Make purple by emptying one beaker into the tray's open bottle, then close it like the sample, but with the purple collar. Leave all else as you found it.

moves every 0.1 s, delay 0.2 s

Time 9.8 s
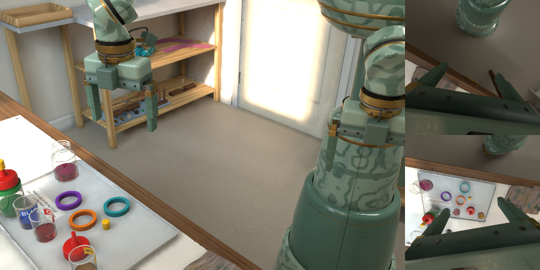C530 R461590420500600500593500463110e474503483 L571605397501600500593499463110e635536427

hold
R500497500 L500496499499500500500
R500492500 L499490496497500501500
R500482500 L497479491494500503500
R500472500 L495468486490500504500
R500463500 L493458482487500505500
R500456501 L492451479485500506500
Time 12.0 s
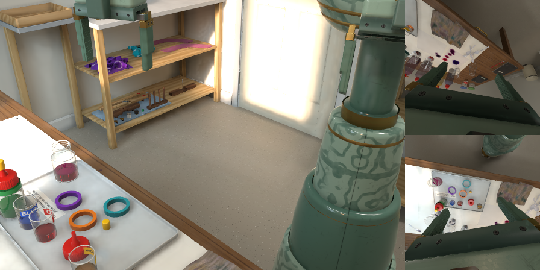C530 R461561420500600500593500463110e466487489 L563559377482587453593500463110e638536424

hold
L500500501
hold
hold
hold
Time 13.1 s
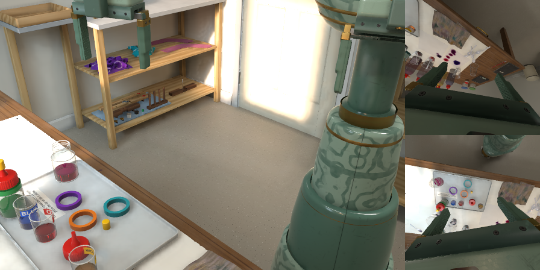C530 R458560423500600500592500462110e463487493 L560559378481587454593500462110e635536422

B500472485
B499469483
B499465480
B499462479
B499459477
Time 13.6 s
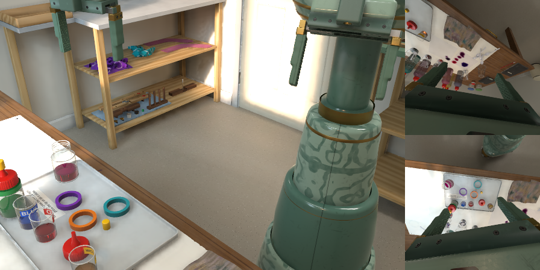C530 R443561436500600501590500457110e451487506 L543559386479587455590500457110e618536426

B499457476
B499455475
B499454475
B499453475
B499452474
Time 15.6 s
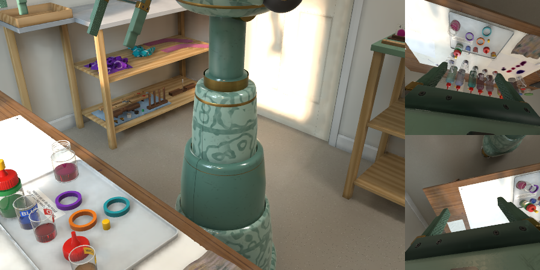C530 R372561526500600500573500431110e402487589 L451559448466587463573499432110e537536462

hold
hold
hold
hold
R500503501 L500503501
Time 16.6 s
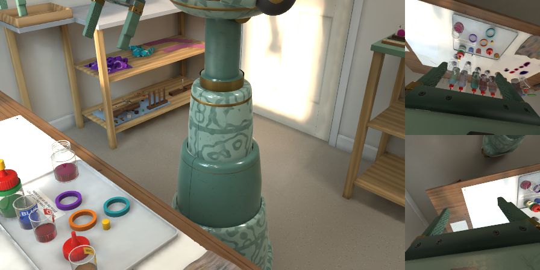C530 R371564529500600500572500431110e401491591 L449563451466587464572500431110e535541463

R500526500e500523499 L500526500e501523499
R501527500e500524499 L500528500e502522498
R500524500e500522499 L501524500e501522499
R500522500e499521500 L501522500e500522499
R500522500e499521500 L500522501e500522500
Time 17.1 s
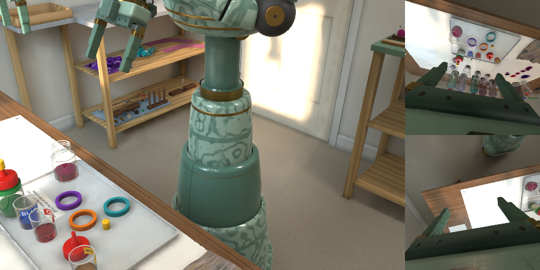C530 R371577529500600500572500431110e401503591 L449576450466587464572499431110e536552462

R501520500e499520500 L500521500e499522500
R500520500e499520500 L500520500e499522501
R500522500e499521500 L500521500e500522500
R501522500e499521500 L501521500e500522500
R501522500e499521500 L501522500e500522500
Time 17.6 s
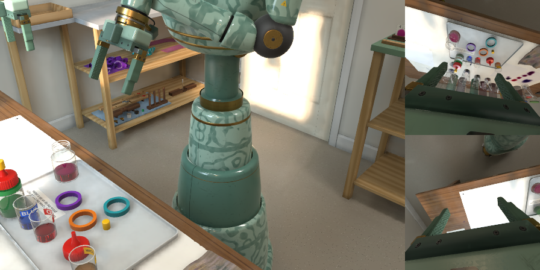C530 R371588529500600500572500431110e401514591 L449587450466587464572500431110e536564462

R500521500e499521500 L501521500e500522500
R500520500e499520500 L500521500e499522500
R501521500e499520500 L500521500e499522500
R501521500e499520500 L500521500e499522500
R500520501e499520500 L500520500e499522500
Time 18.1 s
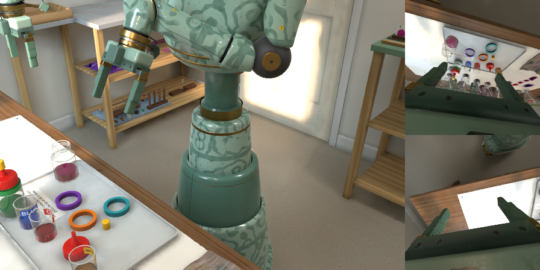C530 R371600529500600500572500431110e400524591 L449598450466587464572500431110e536575462

R500520501e499520500 L500521500e499522500
R500522500e498520499 L501522500e500522500
R500521499e498519499 L501521500e500522500
R500521500e498520499 L500521500e499522500
R501521500e498520500 L500521500e499522500
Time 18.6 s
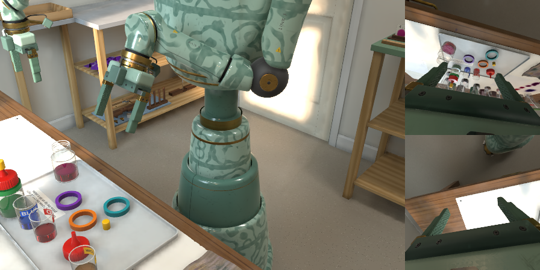C530 R371611529500600500572500431110e399535591 L449610451466587464572500431110e536587462

R501521500e498519500 L500521500e499522500
R500520500e498519500 L501520500e499522500
R500521500e498519500 L501521500e499522500
R500521500e498519500 L500521500e499522499
R500521500e498518500 L500521500e499522499
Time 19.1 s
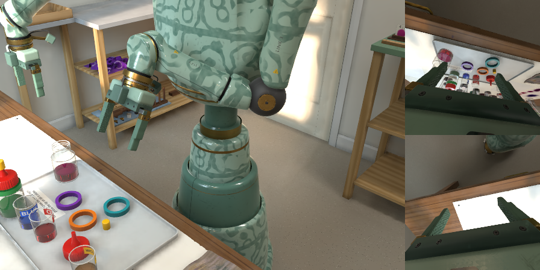C530 R371623529500600500572500431110e398545591 L449621450466587464572500431110e535599462

R500521500e498519500 L500521500e499522499
R500520500e497518500 L501521500e499522500
R500518500e497516500 L500519500e498522501
R501515500e497514501 L500516500e497522502
R501512500e498512501 L500511500e497518502
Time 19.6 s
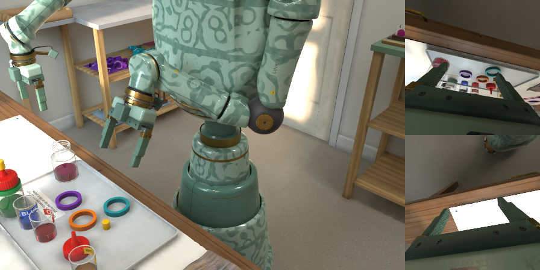C530 R371634529500600500572500431110e397554591 L449632450466587464572500431110e535610462

R500508500e499507501 L501507500e499511501
Le500504500
hold
hold
hold
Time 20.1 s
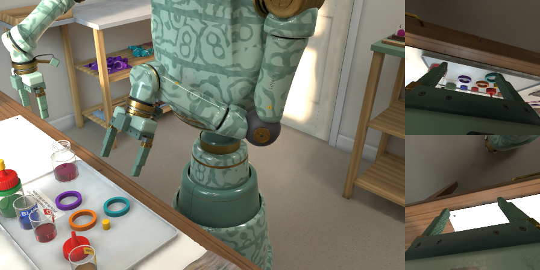C530 R371638529500600500572500431110e396557591 L449636451466587464572500431110e534616462

L498500498499503499500
L496499496498508497500
L493497492496515494500
L491496489494521491500
L488495486492527490500e486494470
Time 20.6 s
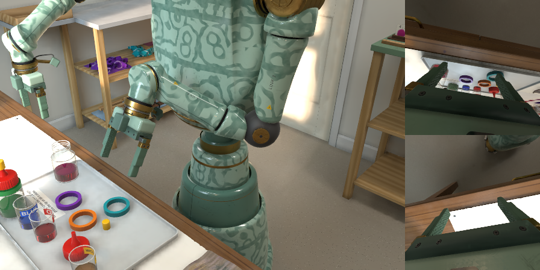C530 R371638529500600500572500431110e396558591 L448636449466587465564494423110e533615459

L487494486491530489500e486491465
L488495486491531489500e487489465
L489495487492531489500e488488466
L489495487492531490500
L489495487491532490496
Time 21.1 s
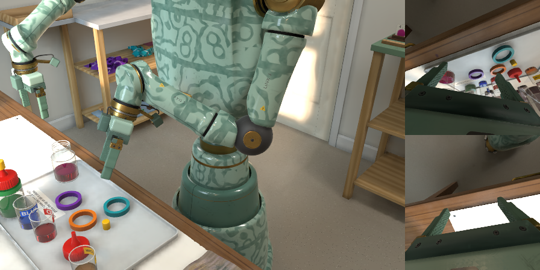C530 R371638529500600500572500431110e396558591 L441633442466589470514473405110e526610442

L489495488491532491500
L490496489491532491495
L490495489491532491500
L490495489491532492495
L490495489491532492500
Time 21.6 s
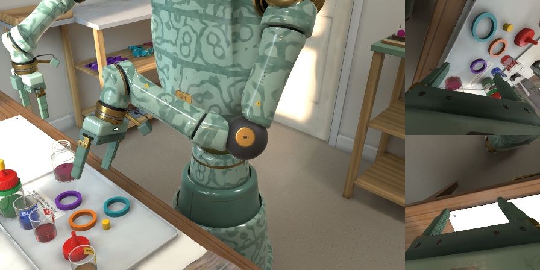C530 R371638529500600500572500431110e396558591 L435631435465591476454461420102e520602427

L491496489491532492496
L491496489491533493500
L491495489491533493495
L490495489491533494500
L490495489491533494496
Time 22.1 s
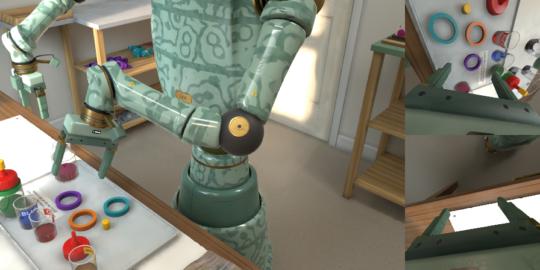C530 R371638529500600500572500431110e396558591 L430629429465592481414461466088e516592417

L491496489491533494500
L490495489491533495495
L490495489491533496500
L490495488491534496495
L490495488491534496500
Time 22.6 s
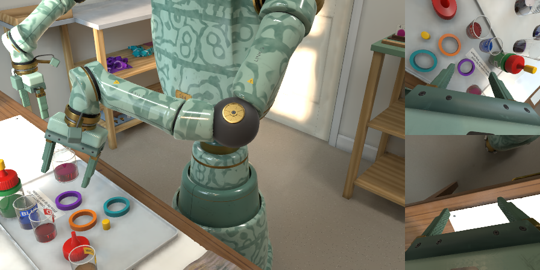C530 R371638529500600500572500431110e396558591 L425626423465593487409469527079e513584411

L490495488491533496495
L489495488491533497500
L489495488491534498494
L488495487491534498500
L488497487491533498495
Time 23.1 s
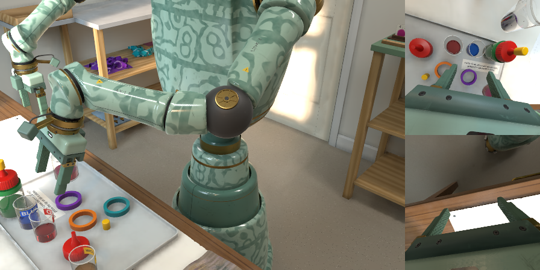C530 R371638529500600500572500431110e396558591 L419624417466594494440483578063e509577408

L487499487491531499500
L487502488492529499500
L490504491494523500500
L493505495495516500500
L496504499497510500500
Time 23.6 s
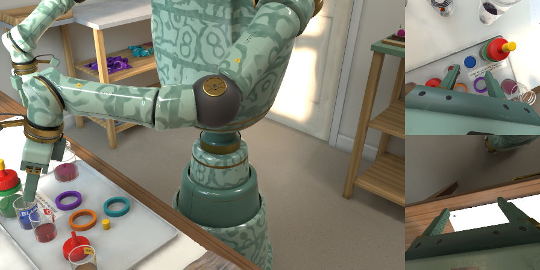C530 R371638529500600500572500431110e396558591 L412624410466594499488497599058e503573409

L498503500498506500500
hold
hold
hold
hold
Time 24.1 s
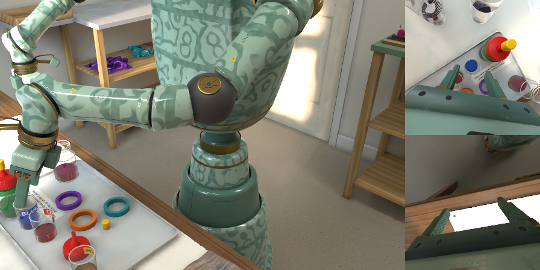C530 R371638529500600500572500431110e396558591 L411626410466594499498500600058e502573410

hold
L500506500
L499513500
L497522500500501500500
L495528500500501500496
L494525499
L495517500
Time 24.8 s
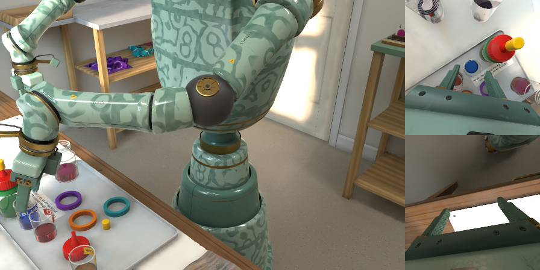C530 R371638529500600500572500431110e396558591 L410633410466594500499500600058e500576414

L496511500
L498508500
L498505500
L499503500500500501497
hold
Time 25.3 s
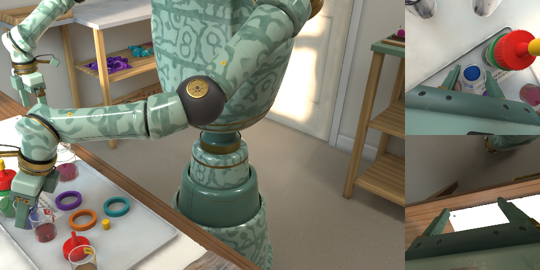C530 R371638529500600500572500431110e396558591 L408641410466594500499500600054e497577418

hold
hold
L500500500500500500489
hold
hold
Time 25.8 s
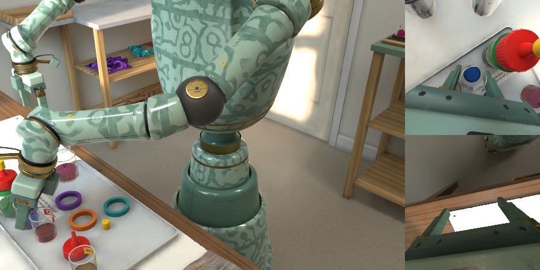C530 R371638529500600500572500431110e396558591 L408641410465594500499500600043e497577418

hold
L501500501500500500496
hold
L500500500
hold
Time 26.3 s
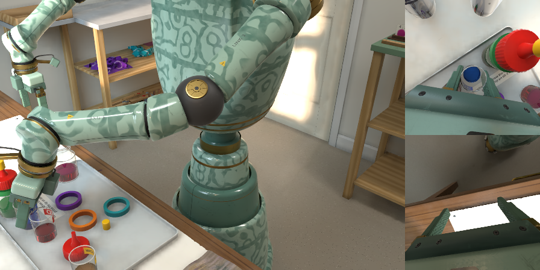C530 R371638529500600500572500431110e396558591 L408641410465594500499500600043e498577417

hold
L501493500501497500500
L501484501503494499500
L501469503507490499500
L501457507510485498500
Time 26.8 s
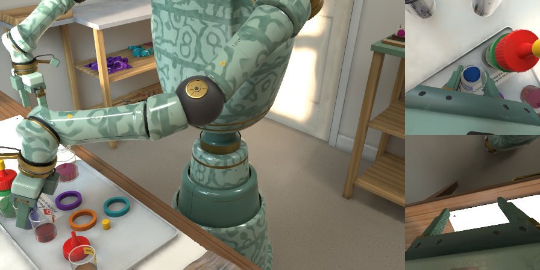C530 R371638529500600500572500431110e396558591 L408640410466594500496499600043e498577417

L501450512513479497500
L501448518515476496500
L502451528517474495500
L502458538518472494500
L502470549518471493500
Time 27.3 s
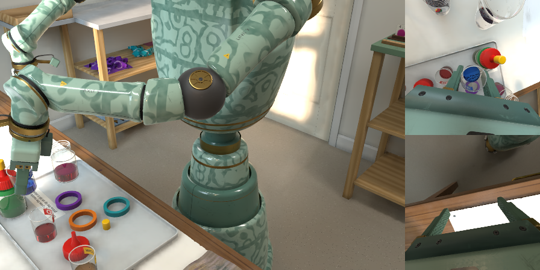C530 R371638529500600500572500431110e396558591 L408617416468594508463480591043e497569412

L502484556517472492500
L503496559517472491500
L503505559517472491500
L503511558516473490500
L503514555514475490500
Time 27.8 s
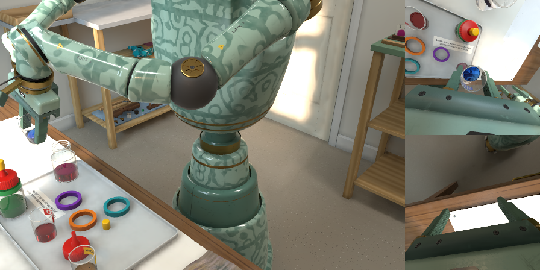C530 R371638529500600500572500431110e396558591 L409607442473594522422465551043e493568416

L504519548512478491500
L504523537510482493500
L504523521508487495500
L504518507505492496500
L503512500502496498500
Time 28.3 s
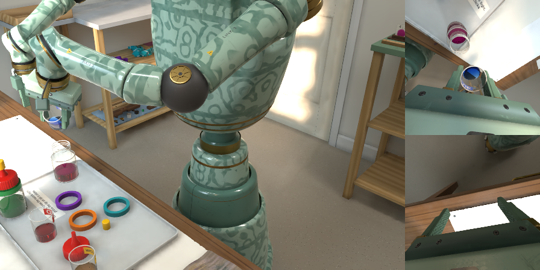C530 R371638529500600500572500431110e396558591 L411617467476592533404472509043e491575424

L502507499501498499500
L501503499
hold
hold
hold
